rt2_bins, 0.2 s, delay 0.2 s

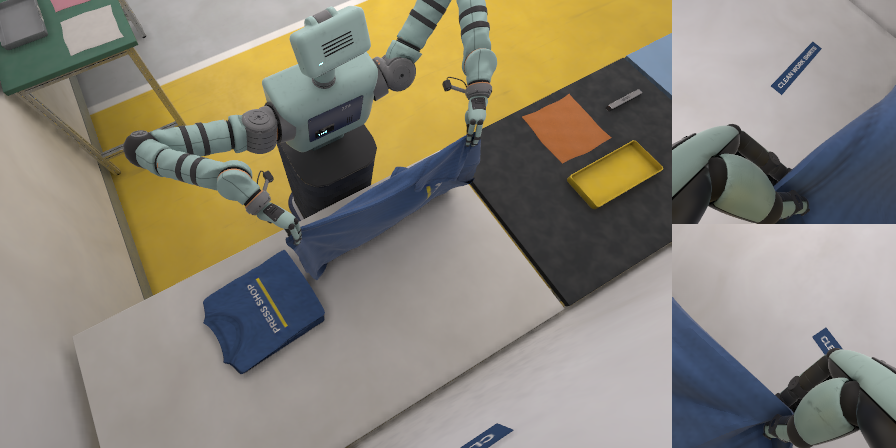R 422 -281 1228, 48 9 -87, 78 42 47, 0, tips 10 31 105, 18 39 104, 3 39 105. L 400 253 1225, 48 -23 -85, -71 46 -53, 0, tips 13 -29 105, 18 -41 105, 4 -40 106. Base. Camera 727 -313 2051, -33 15 -93, 47 88 -3

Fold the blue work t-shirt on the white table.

0 128 128 128 128 128 128 255 128 128 128 128 128 128 128 128 128 129 132 126 129 125 133 255 128 128 128 128 128 128 128 128 128 128 128 128
